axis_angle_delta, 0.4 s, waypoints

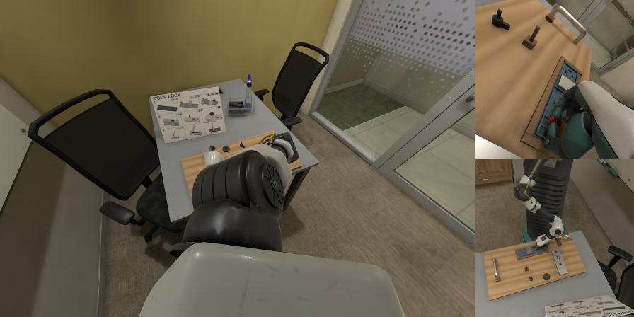R 73 -577 33, 0 0 -100, -87 -50 0, 2, tips 17 32 106, 19 54 108, 6 44 64, -10 42 57, -22 41 52. Base. Head -83 51. Camera -3 -82 796, 8 -62 -78, -99 -12 0

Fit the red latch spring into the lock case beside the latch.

position: 0.0 0.0 -1.0; rotation: -0.17 -0.06 -0.98 0.5; gripper: 0.0; thumb: 0.0 0.1 -0.1; index: 0.1 -0.3 -0.2; middle: 0.0 0.0 0.0; ring: 0.0 -0.1 0.1; little: 0.1 -0.1 0.1
base: 0.0 0.0 -0.1
